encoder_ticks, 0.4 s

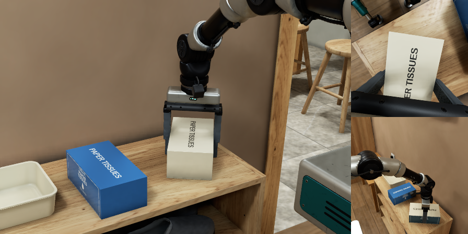R joints 5 84 1 44 -1 51 30, 674 -55 28, 0 0 -100, 58 82 0, 109. Torso joints 182. Camera -343 622 658, 78 -48 -40, -52 -86 2
2107,3008,2057,2553,2040,2631,2395,109,182

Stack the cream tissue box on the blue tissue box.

2107,2975,2057,2587,2040,2631,2393,103,182
